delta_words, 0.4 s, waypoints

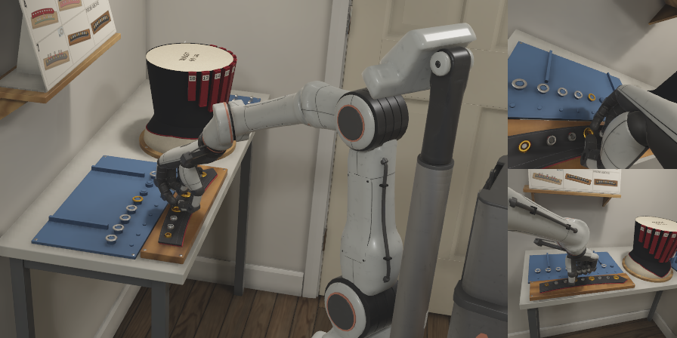R -122 933 1637, 0 100 0, -73 0 68, 2, tips 25 49 154, 26 83 157, 9 62 105, -14 57 93, -30 56 84. Base. Camera 955, 3 45 89, 100 -6 0

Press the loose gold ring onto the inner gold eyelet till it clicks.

R down 18 close 2t500502499i500498499m500500501r500500501l500500501 B500500500
